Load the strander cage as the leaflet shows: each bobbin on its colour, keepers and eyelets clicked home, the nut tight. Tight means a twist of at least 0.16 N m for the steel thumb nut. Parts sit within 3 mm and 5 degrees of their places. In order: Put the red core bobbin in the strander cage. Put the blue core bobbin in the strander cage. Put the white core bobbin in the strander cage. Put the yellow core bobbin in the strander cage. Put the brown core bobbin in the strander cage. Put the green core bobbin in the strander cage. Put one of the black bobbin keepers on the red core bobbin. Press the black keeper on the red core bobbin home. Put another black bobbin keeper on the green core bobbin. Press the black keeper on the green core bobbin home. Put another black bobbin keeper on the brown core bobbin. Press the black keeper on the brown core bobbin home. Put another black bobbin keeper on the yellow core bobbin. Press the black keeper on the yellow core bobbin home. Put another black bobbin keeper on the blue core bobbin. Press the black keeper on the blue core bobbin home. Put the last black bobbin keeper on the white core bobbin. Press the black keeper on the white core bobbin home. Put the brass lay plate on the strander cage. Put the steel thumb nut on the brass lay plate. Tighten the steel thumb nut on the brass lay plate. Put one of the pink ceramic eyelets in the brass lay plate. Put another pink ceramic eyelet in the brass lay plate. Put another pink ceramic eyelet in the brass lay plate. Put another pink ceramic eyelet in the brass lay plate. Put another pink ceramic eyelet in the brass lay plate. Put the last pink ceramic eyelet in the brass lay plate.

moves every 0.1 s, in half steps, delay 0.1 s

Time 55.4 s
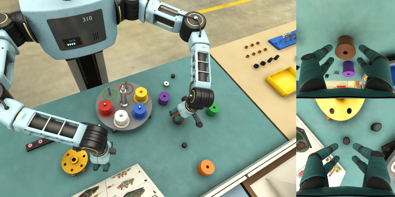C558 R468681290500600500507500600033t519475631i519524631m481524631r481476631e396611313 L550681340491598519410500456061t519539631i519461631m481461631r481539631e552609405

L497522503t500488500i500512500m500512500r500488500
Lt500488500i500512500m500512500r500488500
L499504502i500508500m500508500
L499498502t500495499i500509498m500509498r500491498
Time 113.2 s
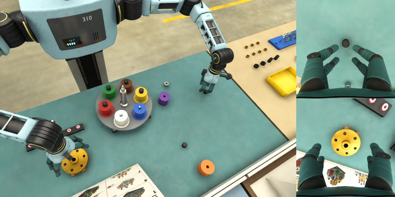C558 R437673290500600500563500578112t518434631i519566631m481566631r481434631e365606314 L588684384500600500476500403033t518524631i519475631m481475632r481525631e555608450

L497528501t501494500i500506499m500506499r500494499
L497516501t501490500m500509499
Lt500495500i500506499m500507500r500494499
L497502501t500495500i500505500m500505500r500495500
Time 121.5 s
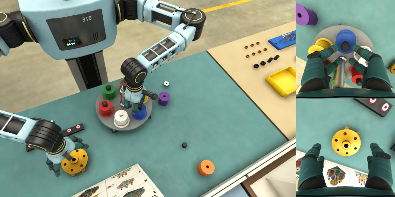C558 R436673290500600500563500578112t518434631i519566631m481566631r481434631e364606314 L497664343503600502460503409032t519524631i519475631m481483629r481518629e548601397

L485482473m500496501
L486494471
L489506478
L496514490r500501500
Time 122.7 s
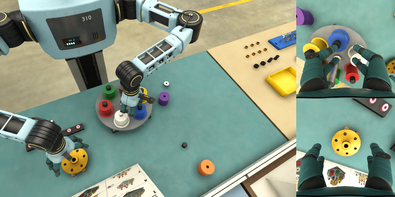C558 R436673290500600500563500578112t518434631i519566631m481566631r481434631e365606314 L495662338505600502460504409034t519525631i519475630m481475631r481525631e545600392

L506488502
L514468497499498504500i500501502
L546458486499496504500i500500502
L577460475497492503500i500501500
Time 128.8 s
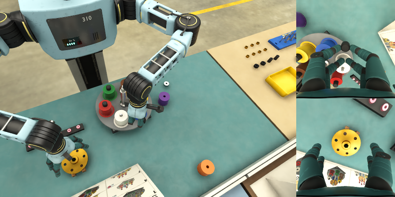C558 R436673290500600500563500578112t518434631i519566631m481566631r481434631e364606314 L498660326503600500476501403017t519516631i519483631m481490628r481508628e541600388

L393490542e463488464
L423502532
L455506521502500501500
hold
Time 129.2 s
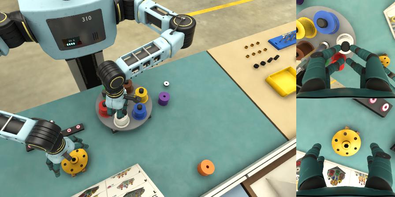C558 R436673289500600500563500578112t518434631i519566631m481566631r481434631e364606314 L480658332504600500476500403017t519516631i519483631m481490628r481508628e536598382

hold
hold
hold
hold
L499508502
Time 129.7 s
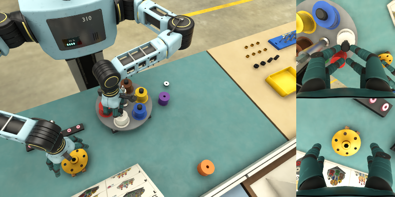C558 R436673289500600500563500578112t518434631i519566631m481566631r481434631e364606314 L477658333503600500476501403017t519516631i519483631m481490628r481508628e534598381

L499516502501500498500
L499522502
L499522502
L499522502
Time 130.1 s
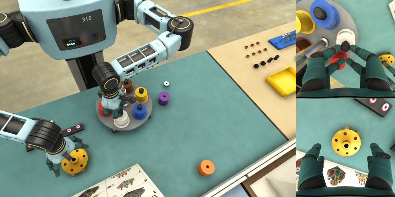C558 R436673289500600500563500578112t518434631i519566631m481566631r481434631e364606314 L477661333504600501476502403017t519516631i519483631m481490628r481508628e534599381

L501520503
L501518503
L501514503
hold
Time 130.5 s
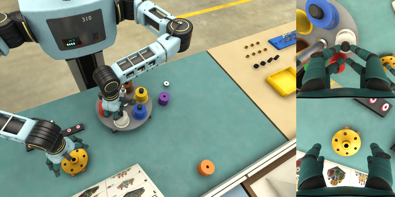C558 R436673289500600500563500578112t518434631i519566631m481566631r481434631e364606314 L477664333504600501476502403017t519516631i519483631m481490628r481508628e534601380

hold
hold
hold
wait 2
L501500503
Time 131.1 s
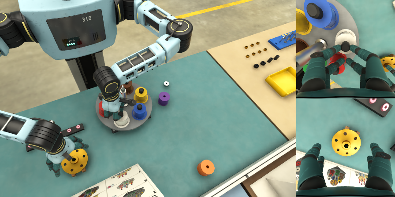C558 R436673289500600500563500578112t518434631i519566631m481566631r481434631e364606314 L477665333504600501476502403017t519516631i519483631m481490628r481508628e534601380

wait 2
Lt500497499i500505499
L501498503t500499500i500499500
Lt500502500i500498500m500498500r500502500
L501494503t500504500i500496500m500495500r500505500
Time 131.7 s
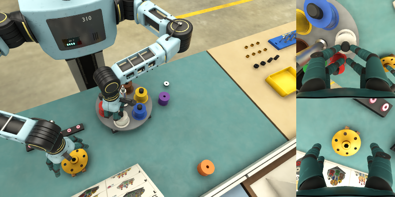C558 R436673289500600500563500578112t518434631i519566631m481566631r481434631e364606314 L477665333504600501476502403018t519516631i519482631m481490628r481508628e534601380

L502484501t500509500i500492500m500490501r500512501
L501474498t500507500i500494500m500489502r500513502
L497470486i500497500m500491502r500511502
L493474474m500493502r500507502
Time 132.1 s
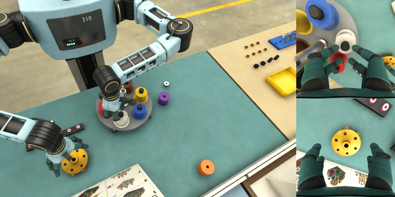C558 R436673289500600500563500578112t518434631i519566631m481566631r481434631e364606314 L477663333504600501476502403032t519524631i519475631m481482629r481517629e534600380

L493488469r500504501
L493500474r500503501
L496512483
L498516493
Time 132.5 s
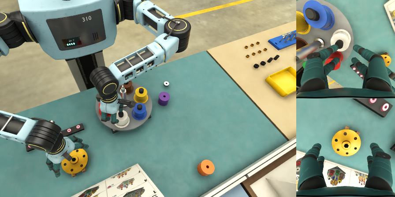C558 R436673289500600500563500578112t518434631i519566631m481566631r481434631e364606314 L476661328504600501476502403034t519525631i519475631m481476631r481524631e531599378

L500516500
L502518501
L502516501
hold
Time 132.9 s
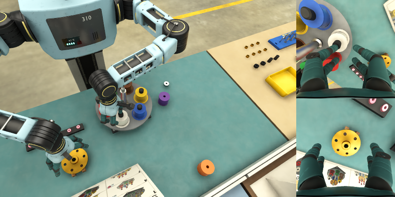C558 R436673290500600500563500578112t518434631i519566631m481566631r481434631e364606314 L476662328505600501476502403034t519525631i519475630m481476631r481525631e530600377

hold
R504526500 L509490504
R506550500502500501500 L522468509i500501502
R506568500 L559456519497492503500i500500502
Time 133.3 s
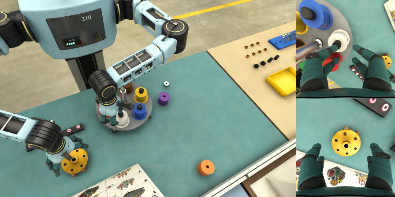C558 R436674290500600500563500578112t518434631i519566631m481566631r481434631e365607314 L476662328505600502476503403034t519525631i519475630m481476631r481525631e530600377

R503570503 L593452531497478501500t500504500i500496501m500495500r500504500
R502558505 L621464542499456502500i500496500
R502542505t500506500i500494500m500494500r500506500 L633476549499434502500m500496500
R501526503t500512500i500488500m500488500r500512500 L635492560499420502500
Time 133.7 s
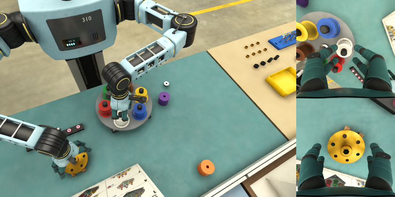C558 R437685289499600501563500578112t518434631i519566631m481566631r481434631e367611313 L488656331504600501486501401039t519528631i519473632m481473631r481527631e539598386

Rt500511500i500489500r500511500 L630502573500412500500e569502613
R499506502t500511499i500490499m500490499r500511499 L617514590502410501500e563506624
Rt500501500i500499500m500499500r500501500 L605524604502408501500e553512631
Rt500510502i500485503m500485503r500514503 L592532614500408500500
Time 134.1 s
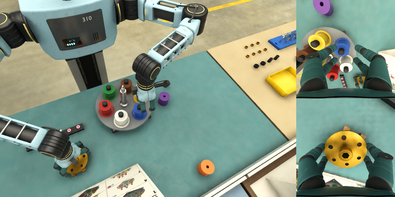C558 R437688289500600501563500578093t518446631i519555631m481555631r481446631e368613314 L509655341502600501531500405041t519529631i519471631m481471631r481529631e551598404

R499496504t500520502i500469502m500469502r500529502 L583538621500408500500
R499488502t500526501i500460499m500461499r500538499 L577544625500408500500
R499478502i500462498r500537498 L573546626500408500500
R499468502 L568550628500408500500
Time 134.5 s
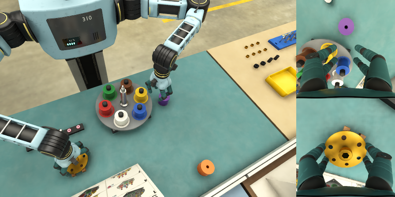C558 R437688289500600501563500578089t519447631i519552632m481552632r481448633e367612314 L523661359501600501573500432041t519529631i519471631m481471631r481529631e557602427

R499460502t500525500 L563554628500410500500
R499454502 L557562622500412500500
R497456501 L550570608500416500500
R497468501 L536568579500430500500
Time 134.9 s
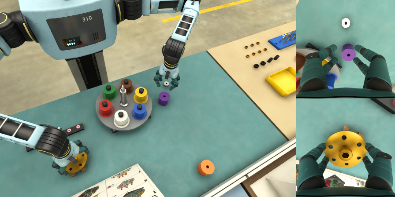C558 R437683290500600501563500578089t519447631i519553632m481552632r481449633e367611314 L534670378500600500597500475041t519529631i519471631m481471631r481529631e554606452

L521558549500448500500
L509538525501468498500
R499494502 L504520512
R499494502 L500508506
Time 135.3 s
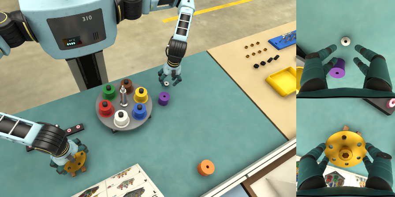C558 R437680289500600500563500578089t519447631i519553632m481552632r481449633e366609314 L539680388500600500600500508041t519529631i519471631m481471631r481529631e550607462

hold
L499500504500500500500
hold
R500494504
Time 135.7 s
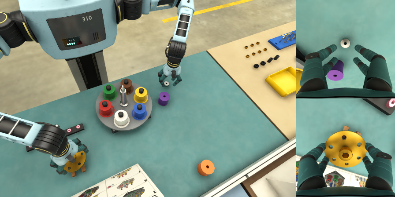C558 R437680289500600500563500578089t519447631i519553632m481552632r481449633e366609314 L539681389500600500599500511041t519529631i519471631m481471631r481529631e550607463

R507484516500494500500
R518468531500484500500
R535448557501472498500
R551430578499462497500e527470491
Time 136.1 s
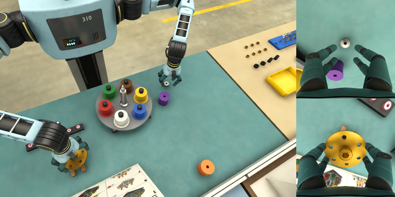C558 R439677292500600501559500581089t519447631i519552632m481552632r481449633e367609313 L539681389500600500599500510041t519529631i519471631m481471631r481529631e550607463

R560418593500454500500e540466492
R563410600500450500500e550462492 Le501504498
R565406603500448500500e561458494
R565404603500448500500
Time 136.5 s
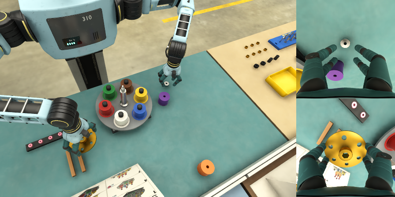C558 R449665306500600500537500593089t519447631i519553632m481552632r481449633e371604312 L539681389500600500599500510041t519529631i519471631m481471631r481529631e550607463

R563402602500448500500
R563402602500448500500
R564406605502448501500
R569414607502448501500
